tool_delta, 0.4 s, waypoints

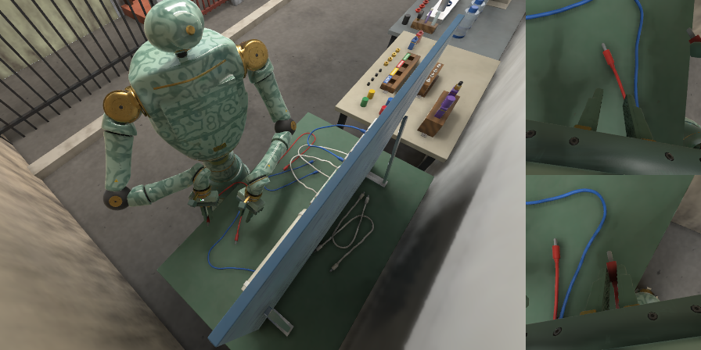R -291 984 382, 1 86 -50, -100 1 0, 12. L -134 986 381, -33 87 -36, -74 0 67, 30. Base. Camera 1859, -5 86 51, 100 6 0

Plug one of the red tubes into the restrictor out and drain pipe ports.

R497514499500500499488 L505500504503500494500 B500500500
